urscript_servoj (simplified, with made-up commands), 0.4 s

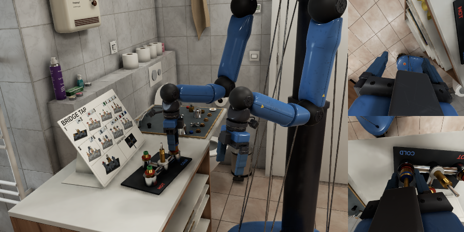R joints -14 15 90 0 -106 -127, 514 -110 984, 0 0 -100, 64 77 0, 46. L joints 0 1 117 0 -106 0, 464 215 1032, 20 0 -98, 0 -100 0, 94. Torso joints 836. Base. Camera 1003 980 1564, -39 -85 -36, -90 44 -7
right: servoj([-0.2391, 0.2667, 1.5719, 0.0012, -1.8427, -2.2113])
right: rq_move(131)
left: servoj([-0.0005, 0.0092, 2.0395, 0.0012, -1.8482, 0.0039])
left: rq_move(0)
set_torso([0.836])
set_base([0.000, 0.000, 0.0000])

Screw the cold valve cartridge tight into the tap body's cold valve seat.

right: servoj([-0.2396, 0.2677, 1.5731, 0.0003, -1.8452, -2.4876])
set_base([0.000, 0.000, 0.0001])
